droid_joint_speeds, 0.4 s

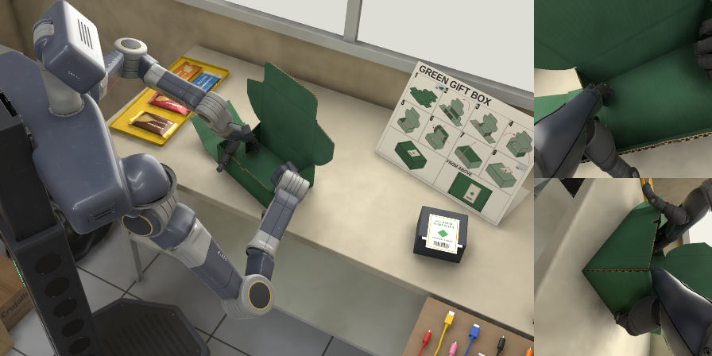R joints 51 46 -78 90 67 -52 -81, 556 -109 25, 61 2 -79, -4 100 -1, 6, tips 13 35 124, 20 56 123, 4 55 125, -12 56 121, -28 61 109. L joints 29 77 -98 97 53 -78 91, 485 69 32, -20 -14 -97, -94 -26 23, 96, tips 15 35 107, 21 -129 107, 3 -131 108, -14 -131 104, -31 -125 83. Torso joints 512. Base. Camera -228 -1014 1263, 43 56 -71, 81 -59 2

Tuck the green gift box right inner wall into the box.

[0.10, -0.08, -0.06, 0.05, 0.03, 0.06, -0.21, 1.00, -0.002, 0.001, -0.001, 0.000, 0.000, 0.000, 0.000, -0.002, -0.001, 0.000, 0.000, 0.000, 0.000, -0.003, 0.000, 0.00, 0.00, 0.00, 0.00, 0.00, 0.00, 0.00, 0.00, -0.001, 0.002, -0.001, 0.000, 0.000, 0.000, 0.001, 0.003, 0.000, 0.000, 0.000, 0.000, 0.000, 0.000, 0.000, 0.001, 0.000, 0.000, 0.000]
